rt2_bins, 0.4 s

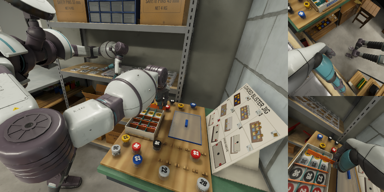R 769 -52 959, 8 3 -100, 52 85 7, 0, tips 21 51 152, 33 68 155, 8 70 154. L 383 348 984, -73 14 -67, -51 53 68, 119, tips 21 14 152, 30 -130 154, 6 -130 154. Base. Camera 645 -735 1352, 3 90 -44, 100 -2 4

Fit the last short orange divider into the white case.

0 124 150 114 128 127 135 255 128 128 128 128 128 128 128 129 129 128 128 128 128 128 128 0 128 128 128 128 128 128 128 128 128 128 128 128
